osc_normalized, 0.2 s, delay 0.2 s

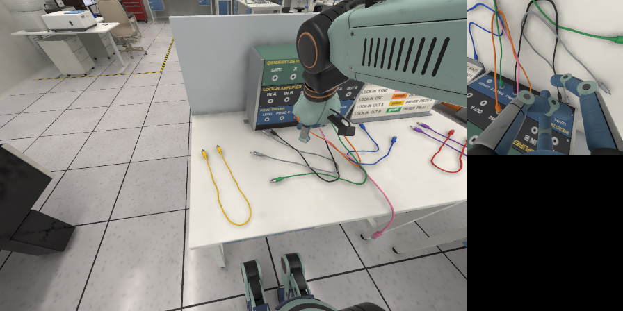R 403 -69 986, 20 -33 -92, 33 91 -26, 27, tips 0 29 108, 16 9 146, -15 9 146. Base. Head -9 49. Camera 96 198 1276, 65 -10 -75, -15 -99 0

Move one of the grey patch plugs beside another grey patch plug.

[0.040, 0.060, -0.039, 0.188, -0.138, -0.420, 0.62, 0.000, 0.000, 0.000, 0.000, 0.000, 0.000, 0.000, 0.000, 0.000, 0.000, 0.000, 0.000, 0.000, 0.000]
